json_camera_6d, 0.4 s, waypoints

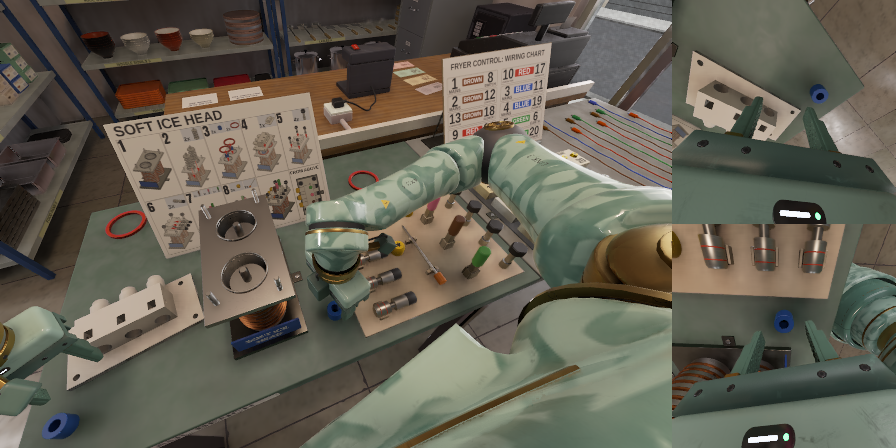R 0 141 481, 0 65 76, 60 62 -52, 57. L -384 214 366, -5 61 79, -63 60 -50, 57. Base. Camera 517, 0 -65 -76
{"right": {"position": [0.000, 0.141, 0.481], "rotation": [0.803, -0.453, 0.387, 0.596, 0.615, -0.516], "gripper": 0.057}, "left": {"position": [-0.384, 0.214, 0.366], "rotation": [0.779, 0.517, -0.355, -0.625, 0.596, -0.504], "gripper": 0.057}, "base": [0.000, 0.000, 0.000]}

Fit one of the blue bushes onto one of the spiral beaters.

{"right": {"position": [0.000, 0.141, 0.481], "rotation": [0.803, -0.453, 0.387, 0.596, 0.615, -0.516], "gripper": 0.057}, "left": {"position": [-0.433, 0.284, 0.362], "rotation": [0.785, 0.479, -0.393, -0.619, 0.602, -0.504], "gripper": 0.057}, "base": [0.000, 0.000, 0.000]}
